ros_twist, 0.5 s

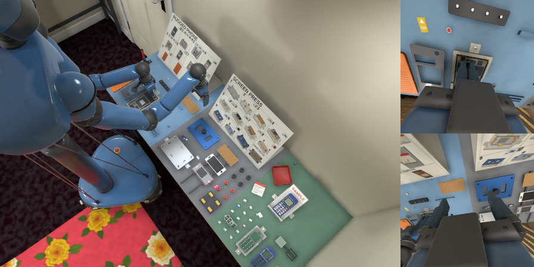R 604 -215 178, 4 0 -100, 0 -100 0, 94. L 446 55 33, 0 0 -100, 1 -100 0, 8. Base. Camera 147 -804 1407, 25 32 -92, 79 -61 0

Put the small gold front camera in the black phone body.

right_twist: {linear: {x: 0.000, y: 0.000, z: 0.000}, angular: {x: 0.00, y: 0.00, z: 0.00}}
right_gripper: {position: 0.094}
left_twist: {linear: {x: 0.000, y: 0.000, z: -0.019}, angular: {x: 0.00, y: 0.00, z: 0.00}}
left_gripper: {position: 0.008}
cmd_vel: {linear: {x: 0.000, y: 0.000}, angular: {z: 0.000}}
